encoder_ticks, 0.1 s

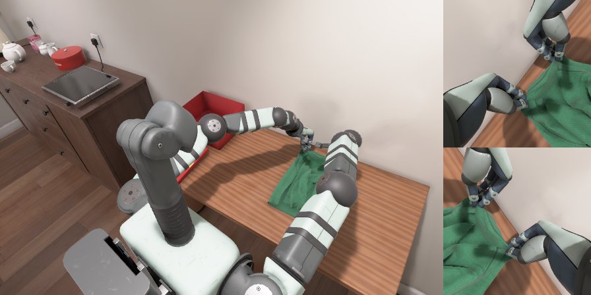R joints 109 4 38 45 25 -30 -36, 707 -80 51, -7 10 -99, 95 32 -3, 0, tips 14 28 104, 18 41 105, 3 39 105, -11 39 102. L joints 109 0 50 48 40 -18 -31, 692 30 57, -5 -12 -99, -99 13 3, 0, tips 13 -30 105, 18 -41 105, 4 -39 106, -11 -38 102. Torso joints 582. Base. Camera -92 -342 863, 50 55 -67, 66 -74 -11
3289,2090,2485,2560,2328,1710,1633,0,14,28,104,18,41,105,3,39,105,-11,39,102,3292,2043,2612,2590,2502,1845,1697,0,13,-30,105,18,-41,105,4,-39,106,-11,-38,102,582,0,0,2048

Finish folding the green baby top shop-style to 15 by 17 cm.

3340,2123,2500,2646,2341,1740,1642,0,16,60,89,15,22,95,5,29,99,-11,39,102,3325,2064,2626,2651,2515,1867,1709,0,17,-63,88,15,-24,96,4,-28,100,-11,-39,102,582,0,0,2048
